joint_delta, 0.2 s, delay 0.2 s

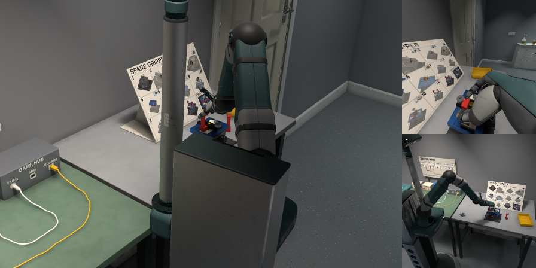R joints -36 38 110 -22 56, 557 410 149, 6 67 -74, 100 -9 0, 23, tips 16 21 125, 15 73 126, 7 44 71. Torso joints 697. Base. Camera -962 -380 1017, 77 41 -49, 49 -87 6

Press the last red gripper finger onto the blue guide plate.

R500491501508500499t499501500m499500503
